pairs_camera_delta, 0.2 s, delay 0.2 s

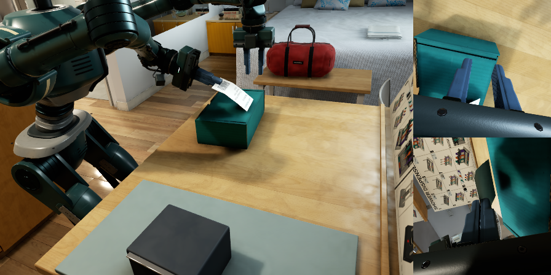R 28 -153 850, 90 42 -12, -27 74 61, 0. L 144 -204 929, 9 85 51, 93 11 -35, 28. Base. Camera 450, -8 -86 -51

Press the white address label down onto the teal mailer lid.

R: position x=-8 y=+20 z=+17 rotation rx=-0.7 ry=+1.0 rz=-1.1 | L: position x=-28 y=+35 z=-51 rotation rx=+0.0 ry=+0.4 rz=+0.3 | base forward=+0 left=+0 turn_left=+0.0
